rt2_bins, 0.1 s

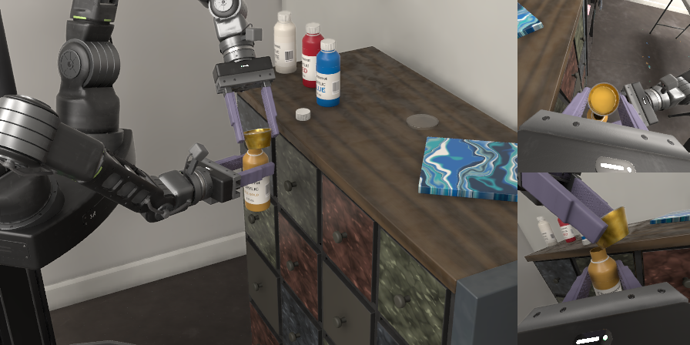R 482 64 -20, 50 86 -13, 86 -50 -1, 50. L 492 39 63, 36 -55 -76, -84 -55 0, 58. Camera 925 -1314 772, -27 83 -49, 96 28 -4

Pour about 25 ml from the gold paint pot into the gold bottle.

0 128 128 128 128 128 128 144 127 129 128 118 121 127 127
